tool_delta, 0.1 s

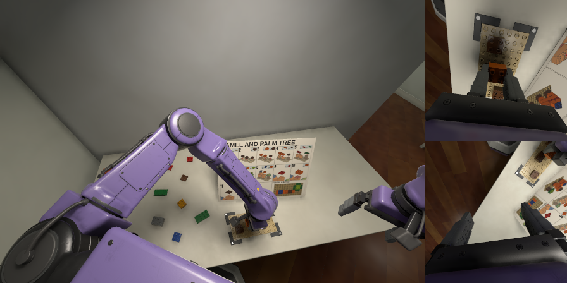R 393 452 115, 0 100 0, -81 0 59, 94. L 153 715 181, 0 100 0, -18 0 98, 31. Base. Camera 1538, 0 76 65, 100 0 0

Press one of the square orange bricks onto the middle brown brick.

R500500500 L480491510500499500490 B500500500
